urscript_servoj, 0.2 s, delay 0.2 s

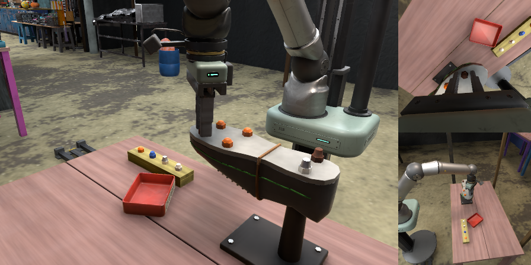R joints 12 39 28 73 -18 72 -125, 647 48 219, 0 0 -100, -63 -78 0, 27. Torso joints 450. Base. Camera 1050 372 430, -71 -59 -40, -64 77 2
servoj([0.2096, 0.6765, 0.4859, 1.2721, -0.3117, 1.2618, -2.1859])
rq_move(193)
set_torso([0.450])
set_base([0.000, 0.000, 0.0000])

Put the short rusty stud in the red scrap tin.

servoj([0.0972, 0.6540, 0.2930, 1.2661, -0.1831, 1.2491, -1.3649])
